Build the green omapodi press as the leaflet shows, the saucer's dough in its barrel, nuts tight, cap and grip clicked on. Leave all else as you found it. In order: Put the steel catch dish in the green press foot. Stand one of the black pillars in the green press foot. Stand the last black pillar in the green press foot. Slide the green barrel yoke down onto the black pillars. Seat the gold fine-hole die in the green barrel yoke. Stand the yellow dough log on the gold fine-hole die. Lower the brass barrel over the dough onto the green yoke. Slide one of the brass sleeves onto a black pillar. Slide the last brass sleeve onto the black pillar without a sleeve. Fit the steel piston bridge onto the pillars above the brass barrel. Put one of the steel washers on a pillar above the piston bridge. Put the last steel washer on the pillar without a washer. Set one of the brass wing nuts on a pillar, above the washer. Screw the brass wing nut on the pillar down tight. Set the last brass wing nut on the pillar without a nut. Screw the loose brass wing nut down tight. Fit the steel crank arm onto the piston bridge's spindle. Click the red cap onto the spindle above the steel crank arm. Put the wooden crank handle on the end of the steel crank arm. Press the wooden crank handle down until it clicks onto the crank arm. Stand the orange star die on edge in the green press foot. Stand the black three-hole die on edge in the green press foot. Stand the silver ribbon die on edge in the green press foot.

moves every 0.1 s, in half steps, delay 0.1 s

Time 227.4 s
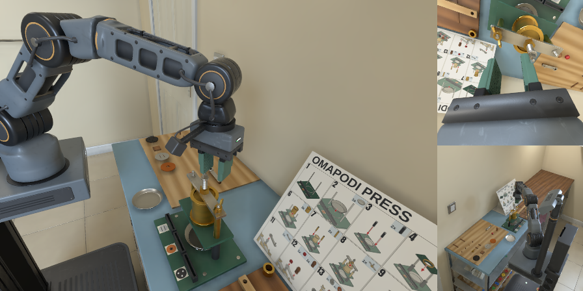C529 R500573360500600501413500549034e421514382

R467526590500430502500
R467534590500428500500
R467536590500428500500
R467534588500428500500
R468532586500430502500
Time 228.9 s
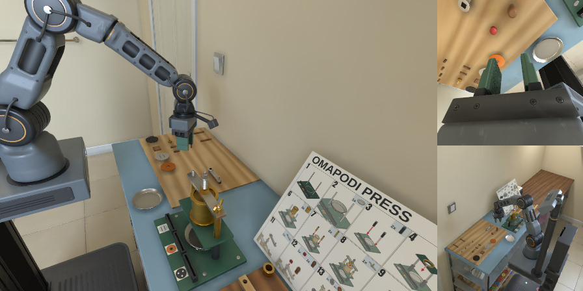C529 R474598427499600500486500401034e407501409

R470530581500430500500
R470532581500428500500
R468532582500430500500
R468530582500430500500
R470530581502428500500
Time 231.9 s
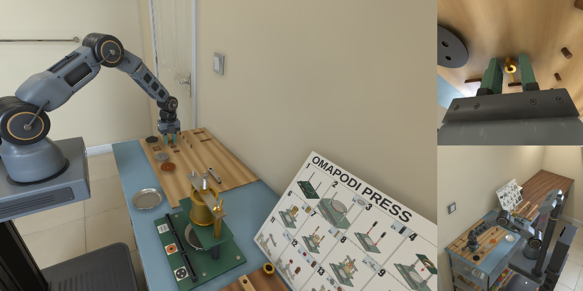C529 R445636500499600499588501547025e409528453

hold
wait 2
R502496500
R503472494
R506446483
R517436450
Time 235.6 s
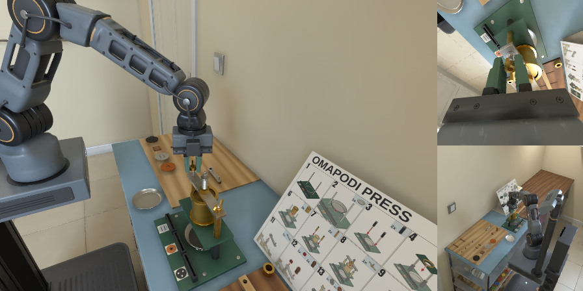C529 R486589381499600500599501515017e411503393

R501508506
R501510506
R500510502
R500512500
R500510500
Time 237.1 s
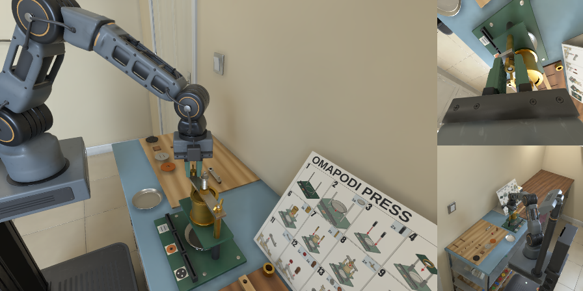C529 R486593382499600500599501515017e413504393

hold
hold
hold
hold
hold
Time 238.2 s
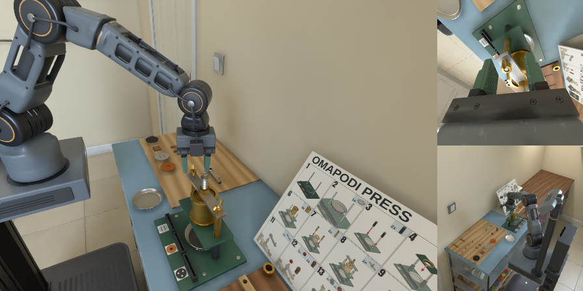C529 R488591385499600500599501515046e413504394

R533500531502500500500
R545502510
R545500491
R535500466
R520500444
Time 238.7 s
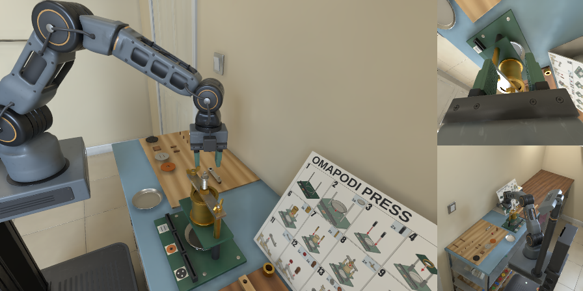C529 R496591391499600501599501515046e418509396

R509500433
R502500436
R485502453
R467500471
R455500490
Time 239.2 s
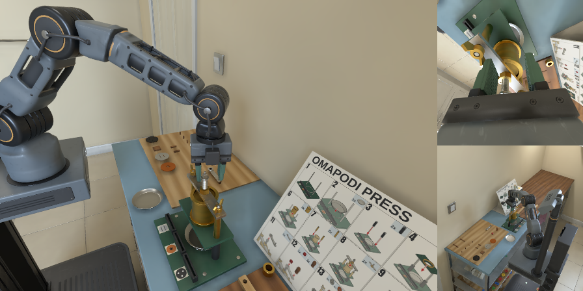C529 R497591376499600501599500515046e420511390

R453500509
R465500534
R481498554
R490500565
R496500565
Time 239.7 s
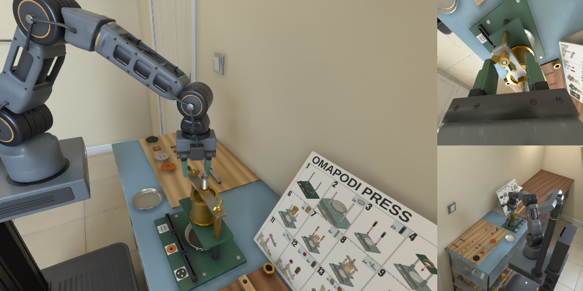C529 R488591383499600501599500515046e413505392

R515500549
R535500529
R547502509
R545502491
R535500466
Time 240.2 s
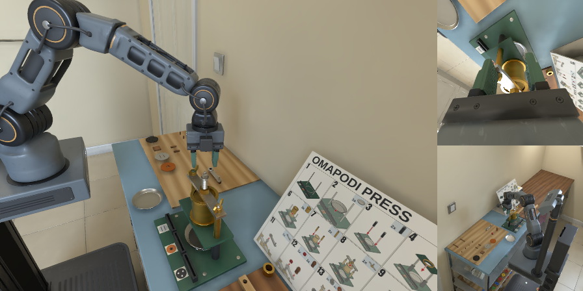C529 R494591391499600501599501515046e417507396

R521500446
R509500433
R502500436
R485500453
R467500471
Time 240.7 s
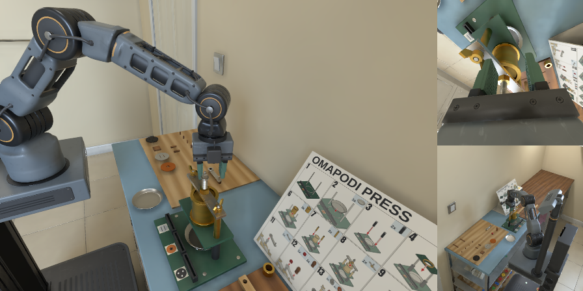C529 R498591378499600501599501515046e421512390

R455500490
R453500509
R465500534
R479500554
R491500567
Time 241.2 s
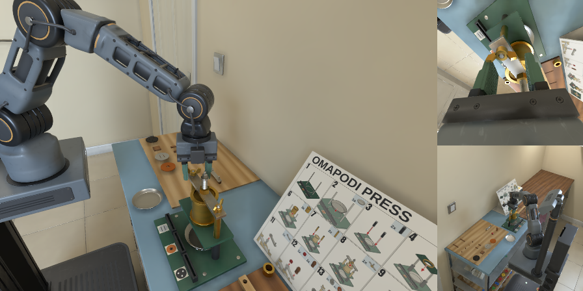C529 R489591379500600501599500515046e414506391

R496500565
R515500549
R535500529
R547500509
R545500491
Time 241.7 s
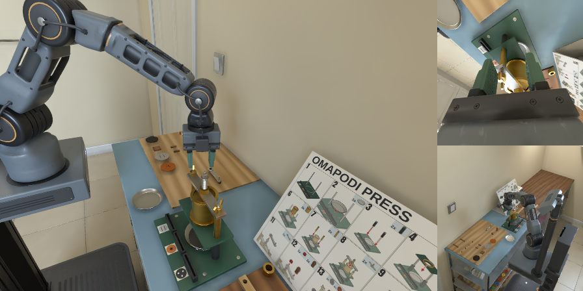C529 R492591391499600501599501515047e415506396

R535500466
R520502444
R509502433
R502500436
R485500453
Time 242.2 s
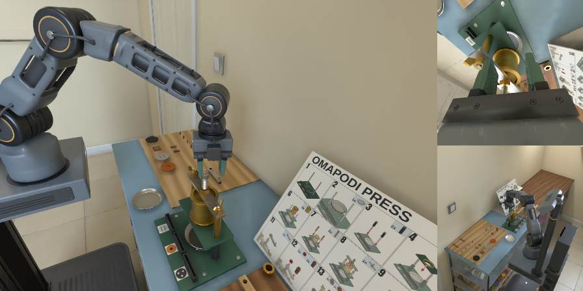C529 R498592382499600501599501515046e421511392

R467500471
R455500490
R455500509
R465500534
R479500554
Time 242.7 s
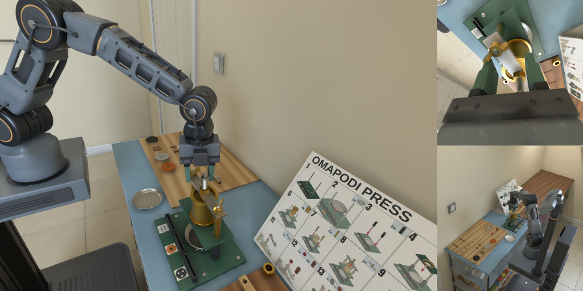C529 R490592377500600501599500515046e416507390

R489500567
R496500565
R515500549
R535500529
R547500509
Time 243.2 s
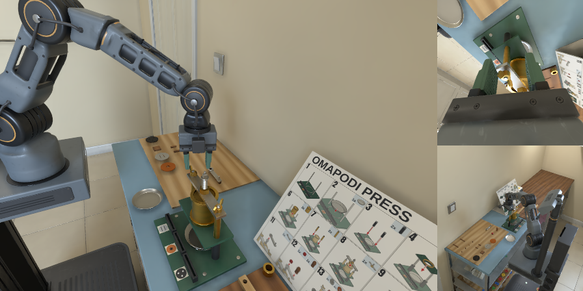C529 R490592391499600501599501515046e414505395

R545500491
R535500466
R519498452
R508484463
R496472482
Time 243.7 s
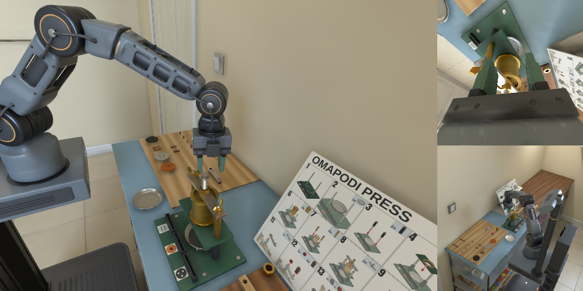C529 R498591385499600501599501515046e420511394

R473476495
R453490495
R443500492
R447508493500500500486
R468526497
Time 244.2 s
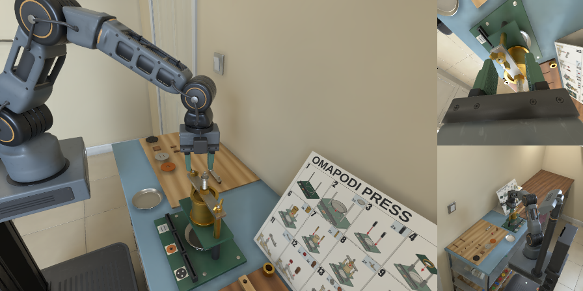C529 R489588383500600501599500515046e414505393

R488540499
R500532500
hold
R500500500
R500500500500500500477
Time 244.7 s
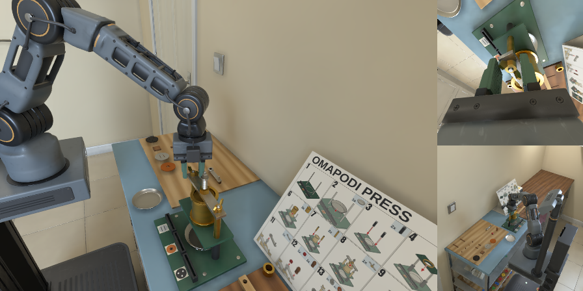C529 R486594382500600501599500515032e413504392

hold
hold
hold
hold
hold
R498500500500544502500
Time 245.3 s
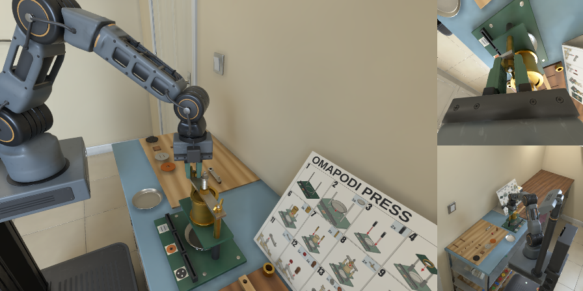C529 R486594382500600501599500515016e413504392

R498500500500590502500
R498500500500612502500
R498500500500610502500
R498500500500610502500
R498500500500612502500
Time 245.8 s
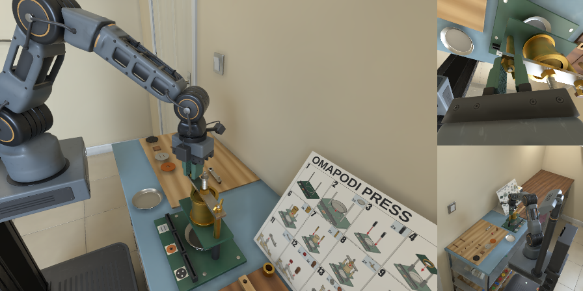C529 R486594382499600501580501440016e413505392

R498500500500612502500
R500500500500614500500
R500500500500614500500
R500500500500610500500
R500500500500588500500
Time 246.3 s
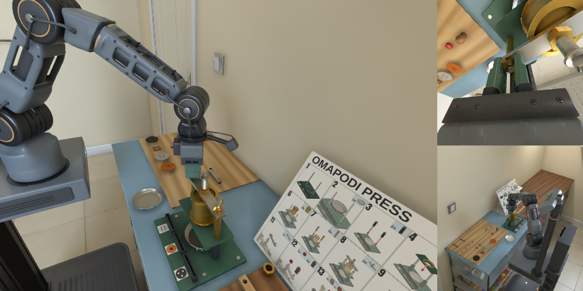C529 R486594382499600501495501400017e413505392

R500500500500492500500
hold
hold
hold
hold
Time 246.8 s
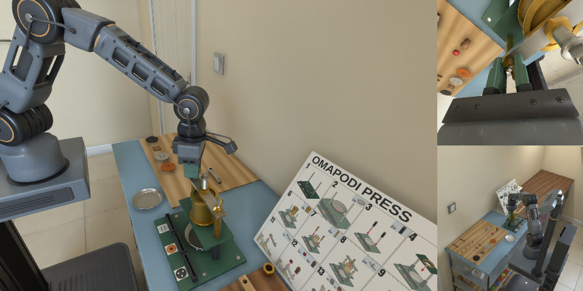C529 R486594382499600501490501401016e413505392

R502500500500500500530
hold
hold
hold
hold
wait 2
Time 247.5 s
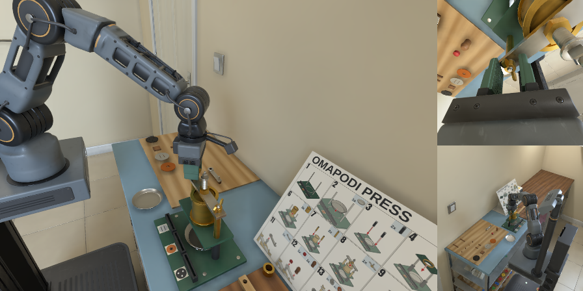C529 R486594382499600501490501401033e413505392

hold
R500498500
R500472500500502500500
R503442506500504500486
R509442533500516500500
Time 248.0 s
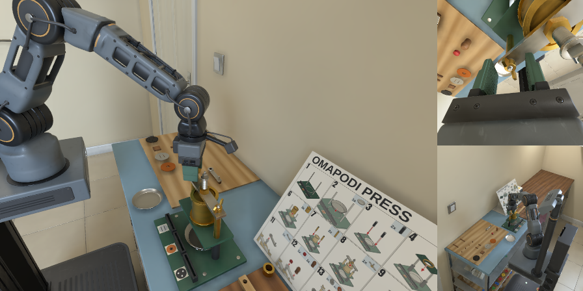C529 R486592382499600501489501401046e412504393

R521468570500534500500
R527518592500546500500
R530560596500548500500
R528586596500548500500
R530590596500548500500
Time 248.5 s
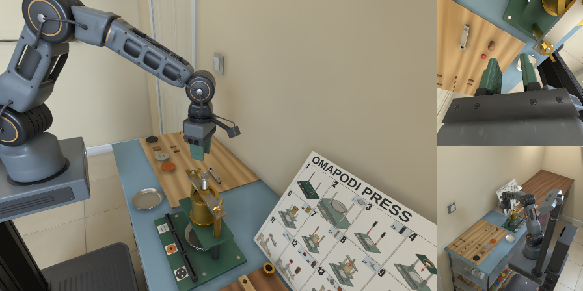C529 R491590399499600501461500408032e415506399

R528590596500550500500
R527590594500550498500
R527592594500550498500
R527590592500550498500
R523580574502542500500
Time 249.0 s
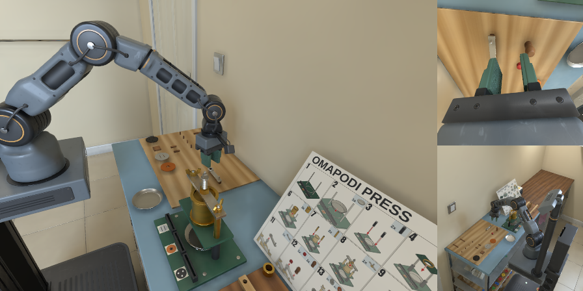C529 R498613424499600500425499434032e428519410

R517564553502530500500
R509540527500516498500
R503516510
hold
R500500498502500500500
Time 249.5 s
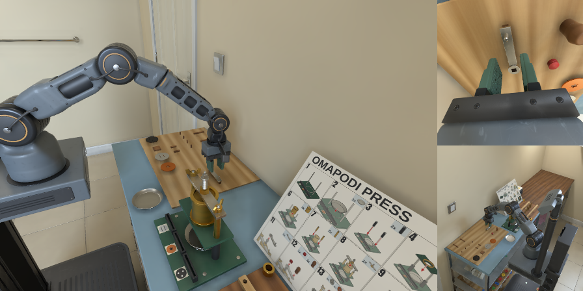C529 R502626436499600499412499453032e434531417

hold
hold
R500516500
R498534502
R498540502
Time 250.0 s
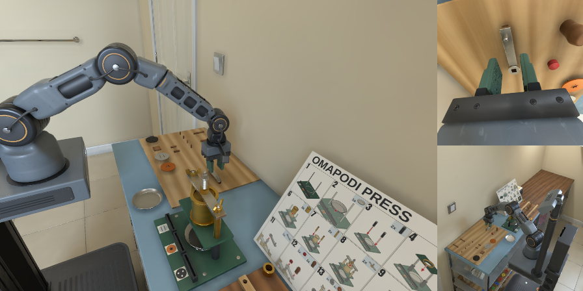C529 R502627436500600500412500453032e434531417

R498534502500498500476
R498520500
R500508500
hold
hold
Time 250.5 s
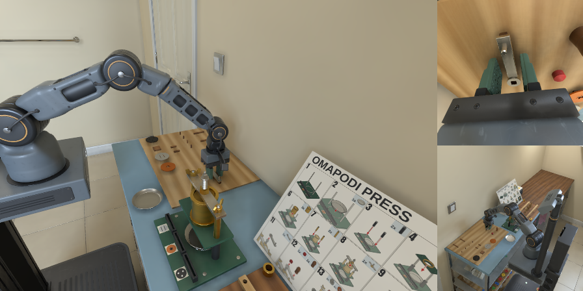C529 R501634436499600500412499452030e436535418

hold
hold
hold
R500494498
R499466494
R498436484
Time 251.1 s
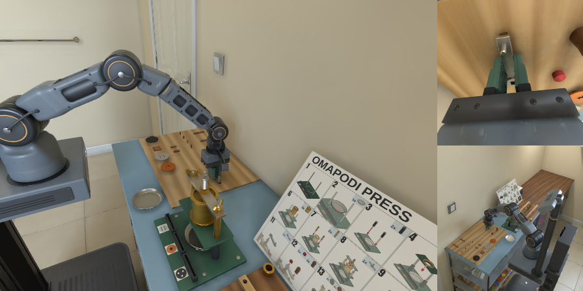C529 R501634436499600500412499452015e436535418

R497416452
R498412420
R496412400
R496412396
R496414396
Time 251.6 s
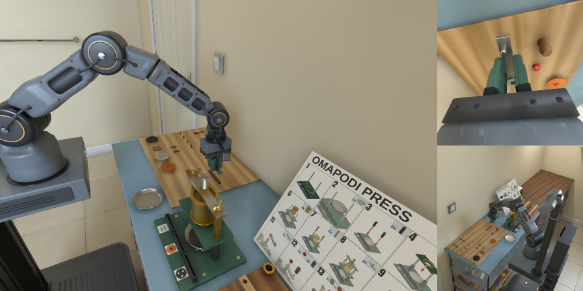C529 R501615421500600501412500452015e430521409

R496416398
R496416398
R496414398
R496414398
R496414398
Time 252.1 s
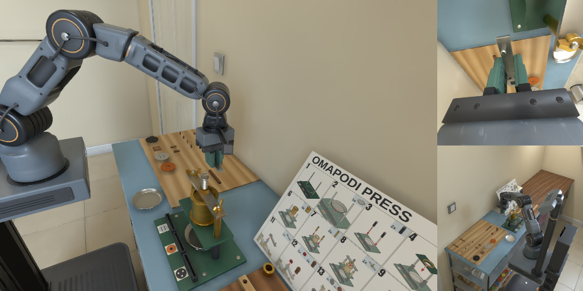C529 R500592395500600501412500452015e422512397

R496414396
R498420396
R496442398
R496472404
R498516436
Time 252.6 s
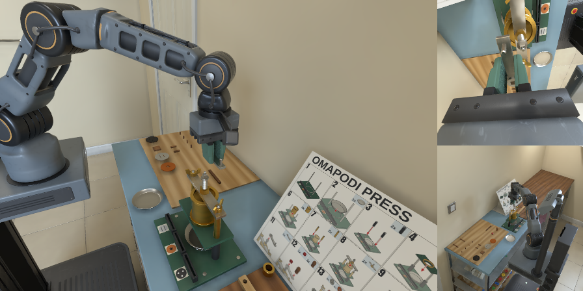C529 R499572368500600501412500452015e418510387

R499546474
R500542498
hold
hold
hold
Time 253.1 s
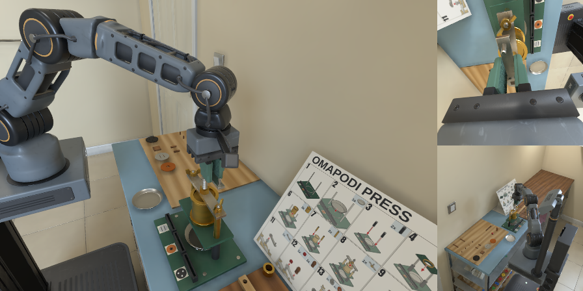C529 R499578360499600501412500452015e420512383

hold
hold
R500502500
R502506498498500500500
R502508498
R500510500498498498500
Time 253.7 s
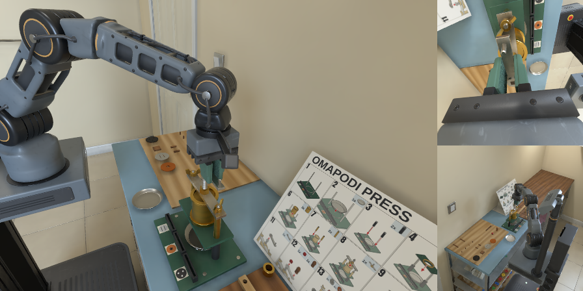C529 R499578359499600500412499452015e420512383

R500512500
R500512500500500500500
R500512500
R500510500
R500510500
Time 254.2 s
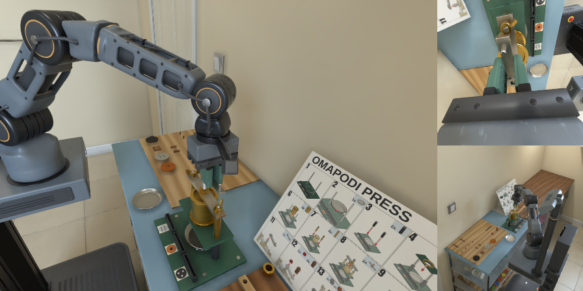C529 R499582359500600500412500452015e420513383

R500512500
R500512500
hold
hold
R500502500500500500515
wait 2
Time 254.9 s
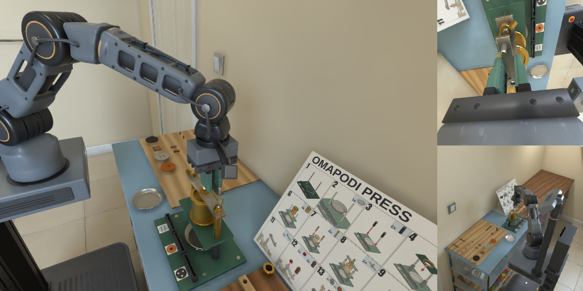C529 R499584359500600500412500452015e421513383

hold
hold
hold
R500492500
R500464500
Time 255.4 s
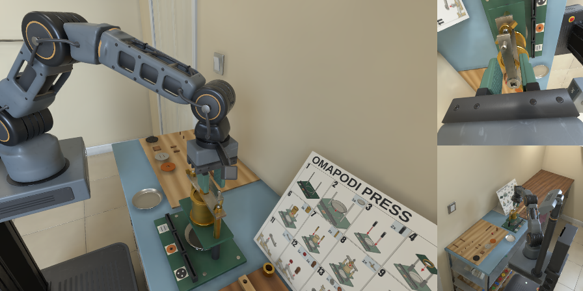C529 R499584359500600500412500452030e421513383

R498432504500498500504
R494408523500490500500
R489416547500478500500
R482468578500462500500
R476528599500452502500
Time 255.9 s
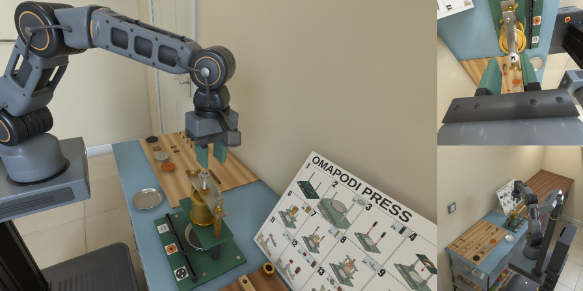C529 R498568364500600500416500445034e417509386

R473564607500448502500
R474572605500448500500
R472574603500448500500
R474574603500448502500
R474576603502446502500
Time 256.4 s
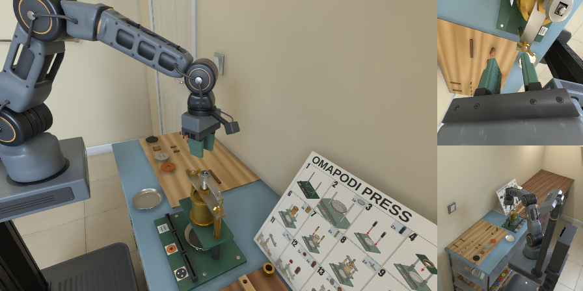C529 R491581390500600499449499414034e412503396

R474576601502446500500
R474574601502446500500
R474574603500446500500
R474576603500446502500
R476580597502448500500
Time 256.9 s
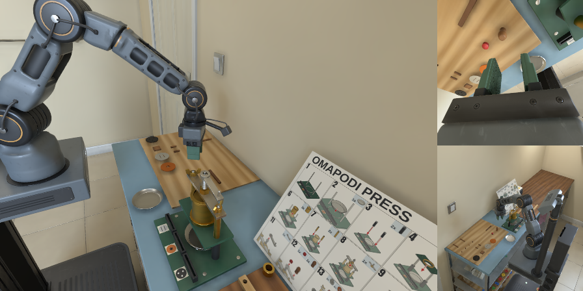C529 R484601417500600500495500400034e414505406

R478590581502456500500
R482600562500468500500
R491590533500482500500
R497568512
R500534502
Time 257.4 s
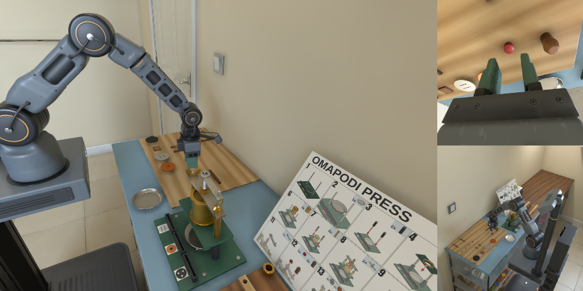C529 R478624435499600499530500404034e422515417

R502512500
R502500500
hold
R500502500
R498512500
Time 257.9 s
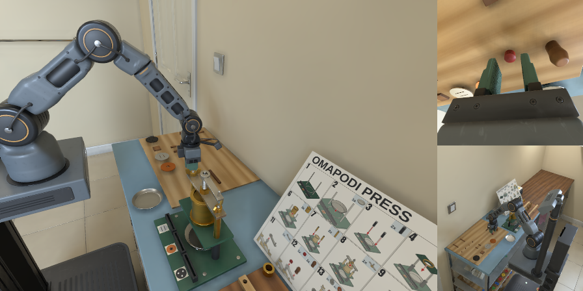C529 R479629435499600500530500405034e424517418

R498524500
R500528500
R500524500500500502475
R500514500
hold
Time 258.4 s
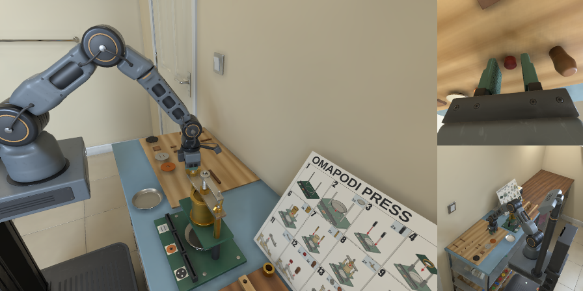C529 R479634436499600500530500405034e426520418

hold
hold
hold
R500492498
R501466494
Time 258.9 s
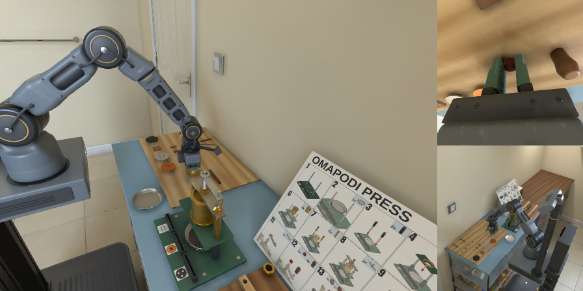C529 R478635436499600500530500405019e427521418

R504438483500502500500
R510420455500508500500
R517416426500512500500
R521416409500514500500
R521416407500514500500
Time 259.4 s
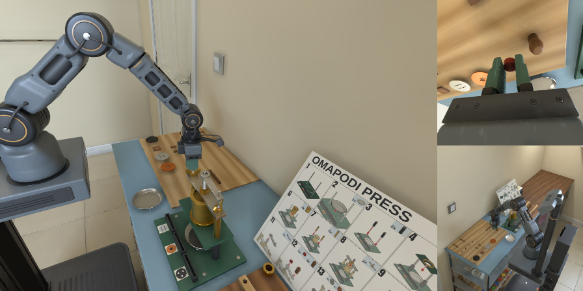C529 R481619427499600500525501403019e421512412

R521416407500514500500
R523416405500514500500
R521416405498514500500
R521416407498512500500
R521416407498512500500
